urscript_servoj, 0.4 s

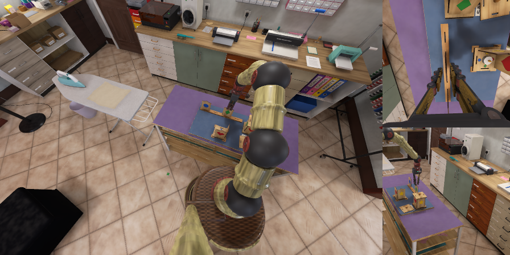R joints 12 36 28 73 0 43 -81, 686 -132 168, 0 1 -100, -93 36 0, 21. Torso joints 410. Base. Head 0 62. Camera 46 190 1022, 46 0 -89, 0 -100 0
servoj([0.2020, 0.6265, 0.4837, 1.2823, 0.0087, 0.7459, -1.4064])
rq_move(214)
set_torso([0.410])
set_base([0.000, 0.000, 0.0000])
set_head([-0.0001, 1.0835])

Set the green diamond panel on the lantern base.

servoj([0.2009, 0.6697, 0.5019, 1.2648, 0.0090, 0.6971, -1.4023])
set_base([0.000, 0.000, 0.0001])
set_head([-0.0001, 1.0812])
